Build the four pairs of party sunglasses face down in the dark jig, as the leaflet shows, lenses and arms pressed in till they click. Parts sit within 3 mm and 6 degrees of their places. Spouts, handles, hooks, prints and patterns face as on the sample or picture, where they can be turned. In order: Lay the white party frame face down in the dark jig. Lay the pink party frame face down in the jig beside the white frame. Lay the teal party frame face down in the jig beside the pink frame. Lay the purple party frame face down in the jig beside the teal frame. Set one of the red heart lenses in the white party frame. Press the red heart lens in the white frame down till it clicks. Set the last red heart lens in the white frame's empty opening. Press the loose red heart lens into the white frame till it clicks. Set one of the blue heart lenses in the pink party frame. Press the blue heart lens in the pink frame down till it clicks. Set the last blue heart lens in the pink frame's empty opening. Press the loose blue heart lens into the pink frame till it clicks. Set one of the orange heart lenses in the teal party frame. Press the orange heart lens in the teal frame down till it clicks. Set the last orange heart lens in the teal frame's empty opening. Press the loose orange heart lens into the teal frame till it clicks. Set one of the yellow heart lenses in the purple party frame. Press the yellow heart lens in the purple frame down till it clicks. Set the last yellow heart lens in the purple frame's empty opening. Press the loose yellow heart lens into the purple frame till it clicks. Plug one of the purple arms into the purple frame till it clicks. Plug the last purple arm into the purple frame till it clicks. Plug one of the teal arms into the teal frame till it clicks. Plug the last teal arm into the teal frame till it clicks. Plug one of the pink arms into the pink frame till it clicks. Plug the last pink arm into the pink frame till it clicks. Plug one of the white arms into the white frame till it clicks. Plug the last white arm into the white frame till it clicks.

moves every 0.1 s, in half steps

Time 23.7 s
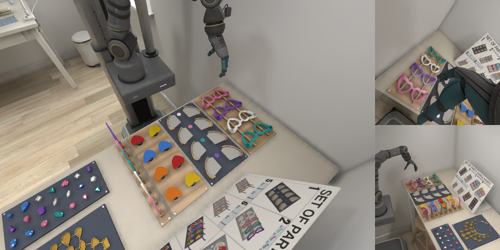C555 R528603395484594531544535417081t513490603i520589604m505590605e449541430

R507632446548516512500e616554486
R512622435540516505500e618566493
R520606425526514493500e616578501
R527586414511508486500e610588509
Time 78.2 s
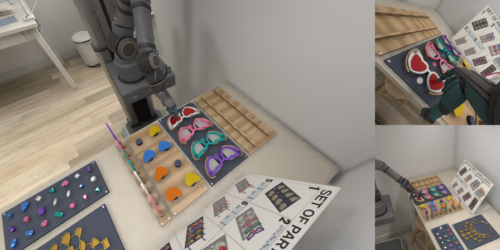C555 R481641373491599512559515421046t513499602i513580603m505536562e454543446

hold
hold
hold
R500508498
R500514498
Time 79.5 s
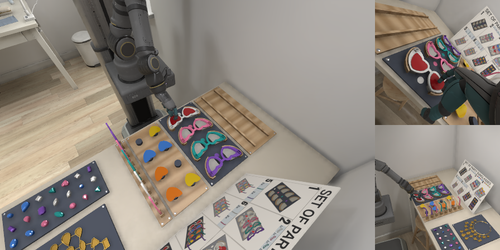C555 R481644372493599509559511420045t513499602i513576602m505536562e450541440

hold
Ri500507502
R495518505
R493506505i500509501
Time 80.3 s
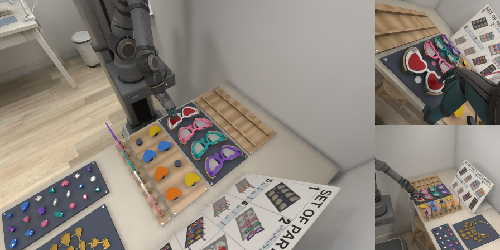C555 R480643371492599511559513420039t513503598i513573598m505536562e453542442

R484492386491500494500t500504499i500499501m500500499e511502410
R484496368488500491500t500498499i500500498m500501500e531516404
R480500363488500491500t500501497i500498496m500500501e546530408
R480506373488500491500t500501496m500500501e552538413
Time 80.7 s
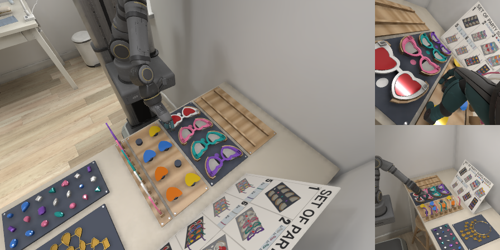C555 R478641351495600506559507420031t513509593i513568593m505537562e457544428

R483512388490500492500t500500499i500502500
R486516415491500492500t500504499i500497499m500500499
R490520443493502494500t500502500i500499500
R494516470t500503499i500497499
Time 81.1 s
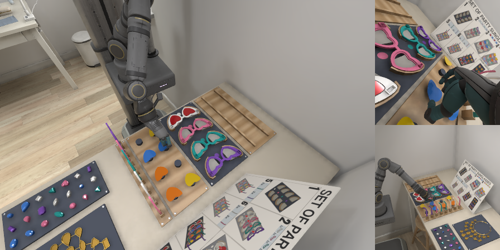C555 R477643336499600501560501420027t513512591i513566591m505537562e463550417

R497510487t500500499i500500501
R499504494498500500500t500499500i500501500
Rt500499500i500501500
R498500498m500500501
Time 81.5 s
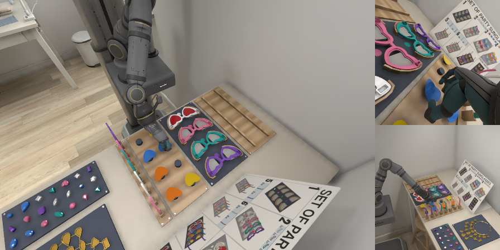C555 R476645334500600500559500419027t513512590i513567591m505537562e464551416

hold
R498500500
R498508500
R498516500
R498518500
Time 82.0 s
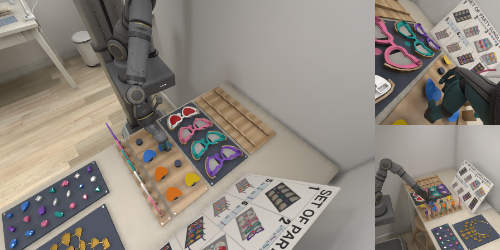C555 R476645334500600500559500419027t513512590i513567591m505537563e465551415

R500516500
hold
hold
hold
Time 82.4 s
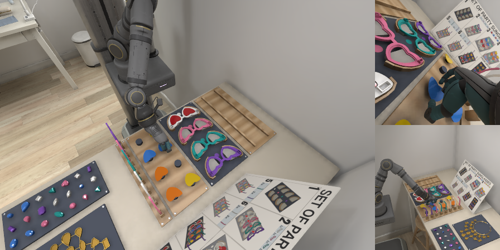C555 R476648334500600500559500419027t513512590i513567591m505537563e465552414

Rt500502500i500497500
Rt501504500i501495500
Rt501504500
Rt501504500i501495500
Ri500495500
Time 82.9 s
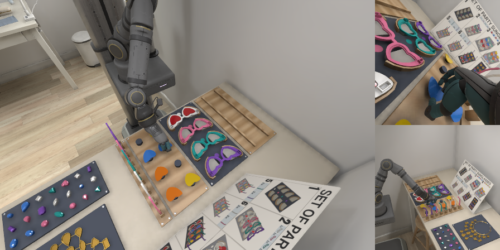C555 R476648334500600500559500419021t514516590i514562591m505537563e465552414

Rt500498500i500499500
Rt499500500i500497499m500500499
Rt499503499i500496498m500500497
hold
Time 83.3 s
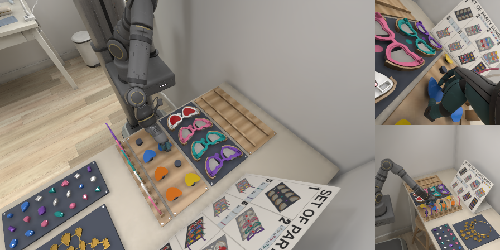C555 R476648334500600500559500419022t513515591i514561591m505537562e465552414

R498494500t500505499i501495499m500500497
R500486500i501494499m500500497
R507476506
R520468512m500500497
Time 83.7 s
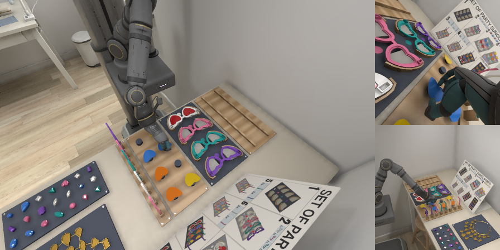C555 R476646334500600500559500419022t514515591i514561592m505537558e464551415

R545472530
R570478548
R592486565i501494498m500500498e498484557
R605492574e503490560
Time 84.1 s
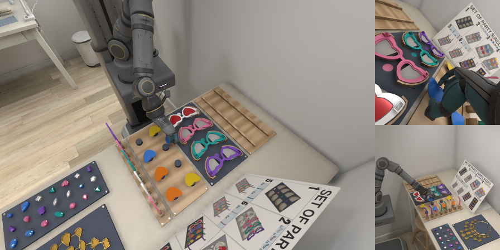C555 R484642339500600500559500419022t514515591i514561592m505537556e463548422

R612498577e512496560
R610500577500498498500m500501498e516502557
R601504571
R589508562
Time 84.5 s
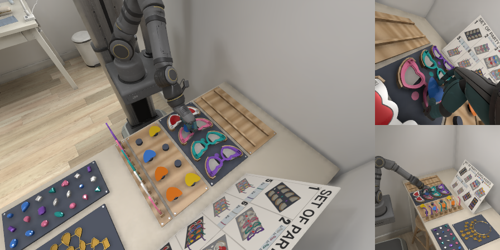C555 R501642352500600500559500420022t514515591i514561592m505537554e465548431

R566512547
R544516532
R525512518
hold
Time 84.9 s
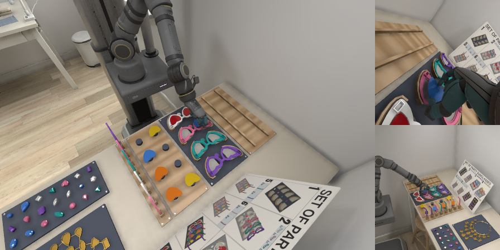C555 R512644360500600500560500420022t514515591i514561592m505538553e468550435

hold
hold
R498500498
hold
hold
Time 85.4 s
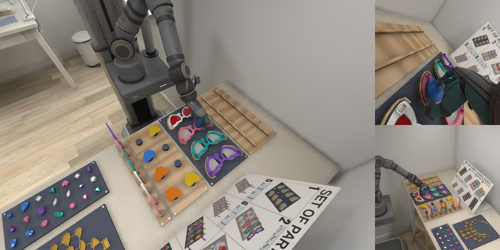C555 R512645360501600500560500420022t514515591i514561592m505538553e468550435

R498508498t501506498i501493498
R498514498
R498518498i501492497
R498514498t500505499i501494498
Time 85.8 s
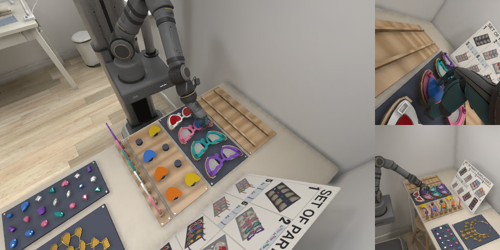C555 R512647360501600500560499420022t515515591i514561592m505538553e468550434

R498510498t499502500i500498500
Rt499499500i500501500
Rt500498500i500502500
Rt500497500i500503500
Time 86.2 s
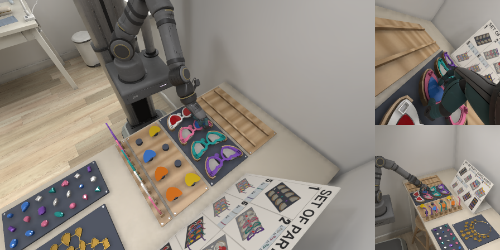C555 R512648360501600500560499420024t514514591i514562592m505538553e469550433

Rt500498500
Rt500498500i500503500
R500496500t499494501i499509501m500499503
R500490500502498502500t500499500i499506500m500499504
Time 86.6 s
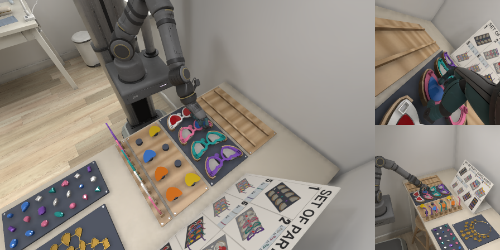C555 R512647360501600500560499420030t514510592i514568592m505537554e469550433

R496476507507498506500t499495502i498511502m500500505
R488466516514500509500t499492507i499511508m500500505
R475466531519502514500t499491510i500507510m500500505
R466474542521502517500i501504508
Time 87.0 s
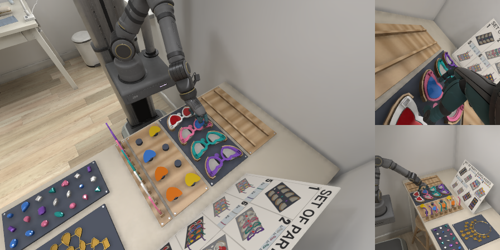C555 R510643363496600507560508421044t513502600i512580601m505537561e469550438

R472484535515502514500
R481492521t500498501i500500501m500500501
hold
hold
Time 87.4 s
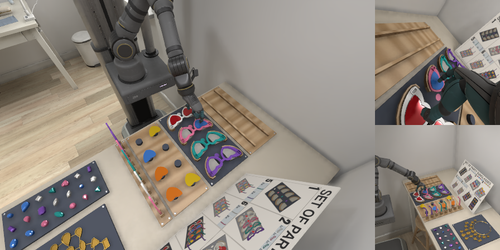C555 R507641367491599512559515421046t513499602i513580603m505537562e468550442

Rt500499500
hold
R500500498
R500506498
R503514497502502500500
R501520496
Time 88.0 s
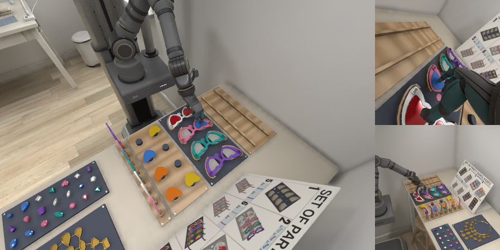C555 R507643367491599512559516421047t513499602i513580603m505537562e469551442

R501522496
R498524500
R498528500
R498528502
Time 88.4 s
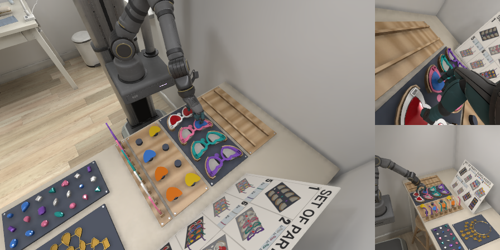C555 R508643366493599511559513420046t513499602i513577602m505537562e469551440

Ri500503501
hold
Ri500505501
hold
Ri501506501
R495522503
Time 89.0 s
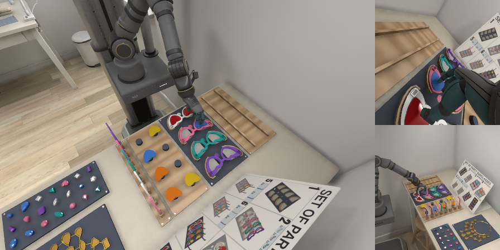C555 R508644366494599510559512420045t513499602i512577602m505537562e468550440

R495506503i501507501
R494490499t500502499i500501498
R479484483505500505500t500507493i500493490
R459484463502500502500t500513489i500489489
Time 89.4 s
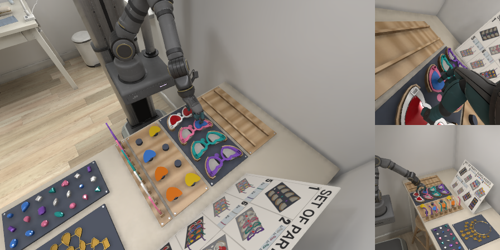C555 R507643366492599512559514420042t513501600i513576600m505537562e468550441

R433486441497500497500t500509493i500494496e477482456
R414492422495500495500t500503499i500499501m500500499
R402496411493500494500t500498499i500498498m500500501
R395498406493500494500t500501497i500498496
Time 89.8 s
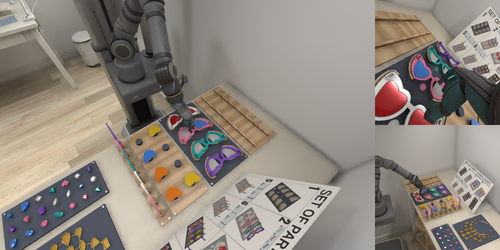C555 R496641355494599510559511420031t513509594i513569595m505537562e464547432

R394500403491500494500m500500501e473496425
R394500403491500494500t500500499i500503500
R394500403491500496500t500504499i500497499m500500499
R396502404491500496500t500501500i500498500
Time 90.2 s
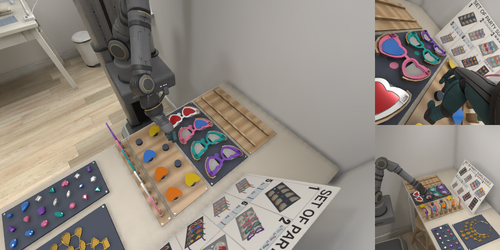C555 R482641342497600506559507420030t513510591i513569592m505537563e460547420

R404506412491500494500
R416510423
R437516443495500497500m500500501e502526445
R457520462497500497500
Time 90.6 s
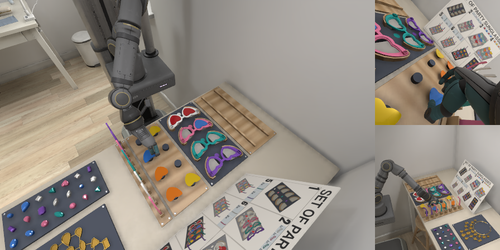C555 R466643327499600502559502419027t513512591i513566592m505537562e459551409

R476516480
hold
R497504497
hold
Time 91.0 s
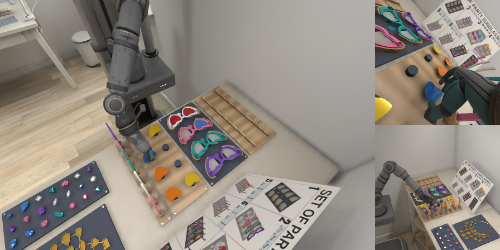C555 R463645324500600501559500420027t513512591i513566592m505537563e460553406

hold
hold
R500508500
R500516500
R500520500
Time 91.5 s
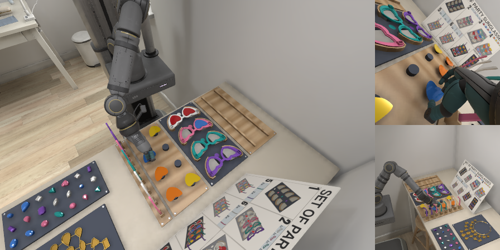C555 R463646325500600501559500419027t513512591i513566592m505537563e460553405

R500516498
R500510498
hold
hold
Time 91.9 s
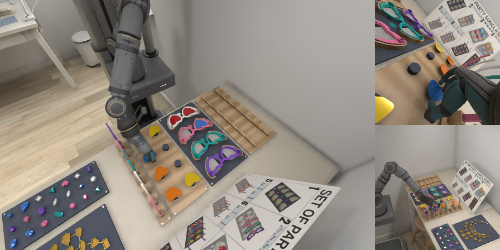C555 R463648324500600501559500419027t513512591i513566592m505537563e460554404

Rt500503500i500497500
R498500500t501505500i501495500
Ri501495500
Ri501495500
Rt500499500i500499500
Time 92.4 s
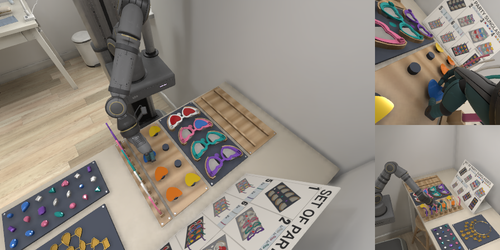C555 R463648324500600500559500419021t514516591i514562592m505537563e460554404

Rt499500499i500497499m500500499
R500500500t499502499i500496498m500500497
R500494500t500502499
R500486500t501505499i501495499m500500497
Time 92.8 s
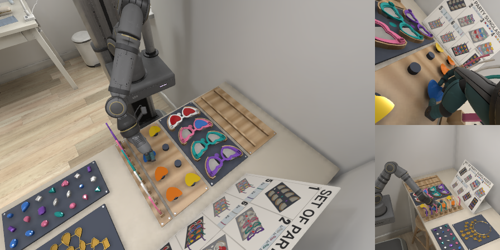C555 R463648324500600501559500419022t513515591i514561591m505537561e460554404

R507476504t501505499m500500497
R518470512i501494499
R543470530m500500497
R568476547
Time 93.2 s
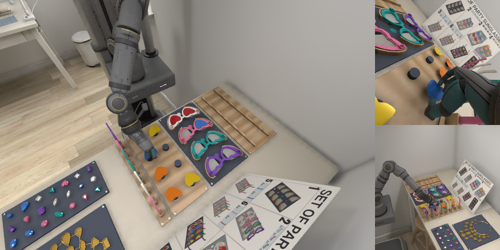C555 R465644325500600500559500419021t514515591i514561592m505537558e459551408

R591484561e503472564
R604492569m500500498e504476566
R609498575e505482562
R610502577500500500500e504486558
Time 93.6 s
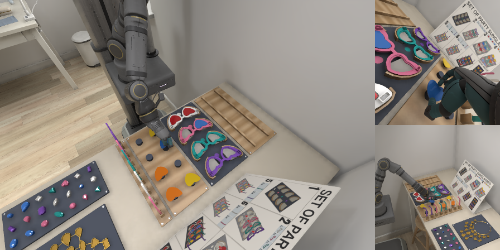C555 R481642337500600500559500419021t514515591i514561592m505537555e460547418

R602504569m500500498e506490548
R587508560e510496537
R564512544e511500523
R543516530e512504513
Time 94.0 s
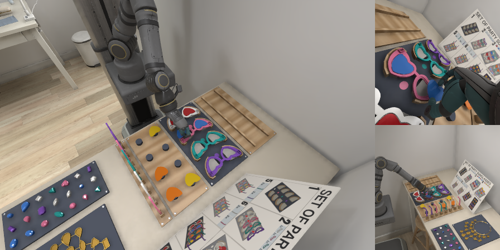C555 R495643347500600500559500419021t514515591i514561592m505537553e461546424

R523514517e509504506
hold
hold
hold
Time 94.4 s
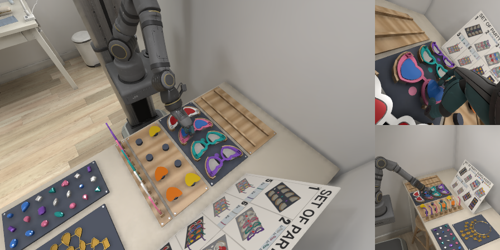C555 R498645349500600500559500419021t514515591i514561592m505537553e462547425

hold
R497508497503494497500t500506498m500501500
R497514495503488495500i501493497
R497518495
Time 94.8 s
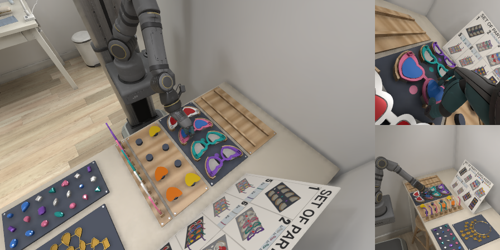C555 R498646349501600501562500421021t514515591i514561592m505538553e462547424

R499514496t500505499i501494498
Rt500502500i501498500
R500504498t500499500i500501500
Rt500498500i500502500
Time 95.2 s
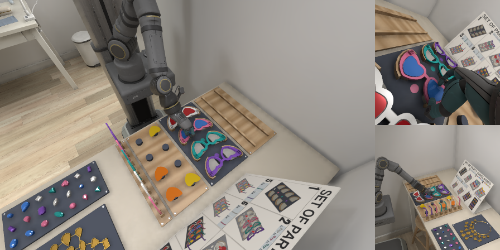C555 R498648349502600502563500423022t514515591i514561592m505538553e463548422

Rt500497500i500503500
Rt500498500
R498500500t500498500i499503500
R498496500t499493502i498509501m500499503
R498490502502500500500t499497500i498506500m500499504
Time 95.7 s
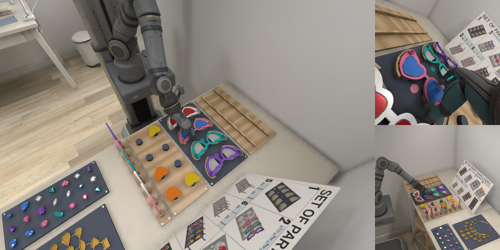C555 R498647349502600502563500423030t513510592i513568592m505537554e463548422

R494478507507502506500t499493502i499511502m500500505
R486466515512504511500t500492507i500511508m500500505
R475466529515508517500t500491510i501507510m500500505
R467474540516510520500i501504508
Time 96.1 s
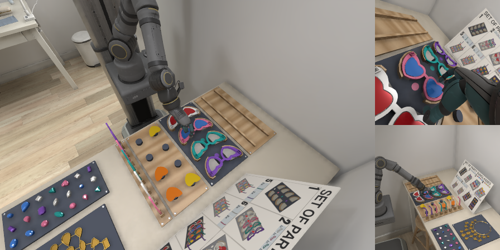C555 R496643352497600508561508421045t513501600i513580601m505537561e461546425

R470484533513508517500
R481492521t500499501i500500501m500500501
hold
hold
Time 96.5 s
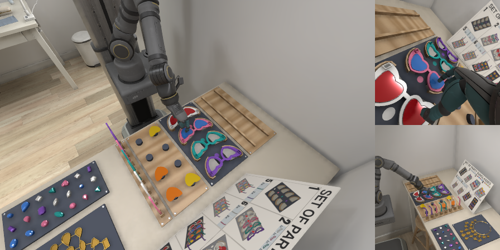C555 R493641356491599512558515420046t513499602i513580603m505537562e461546430

hold
hold
R498506498
R498514498
R498520498
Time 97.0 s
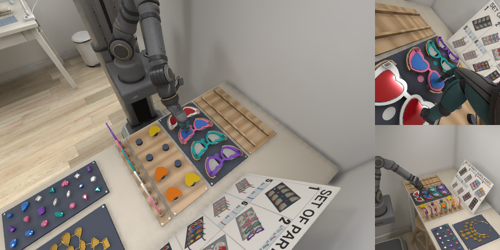C555 R493643356491599512558515420047t513499602i513580603m505537562e461546430

R500522500
R500524500
R498528500
R498528502
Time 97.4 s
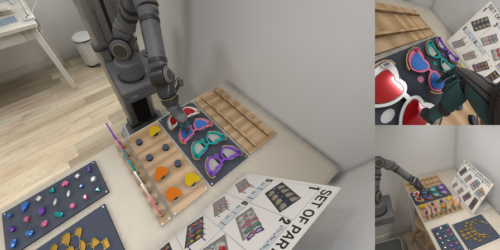C555 R493644355493599510559512420046t513499602i513578602m505537562e461546429

Ri500502501
Ri500503501
Ri500504501
hold
Ri501505502
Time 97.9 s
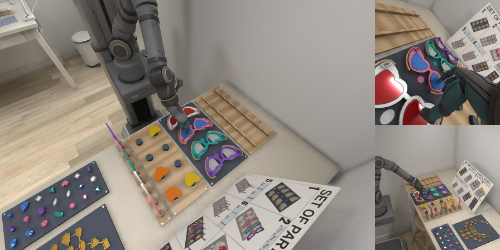C555 R493644355494599509559511420045t513499602i512577602m505537562e460545428

R496520501509500506500i501506502
R496506501
R497490497t500502498i500501497
R496486472505500505500t500507493i500494489
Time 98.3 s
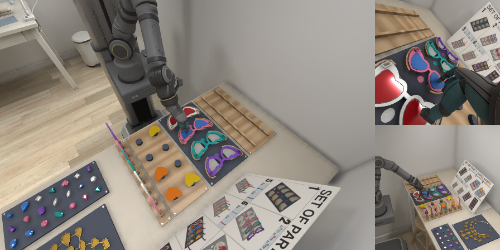C555 R493643356493599510559513420046t513499602i513578604m505537562e460546429

R492484441502500502500t500512489i500490488
R488486405498500498500t500510493i500493495
R485494378495500497500t500503499i500498501m500500499
R485498360493500494500t500498499i500500498m500500501
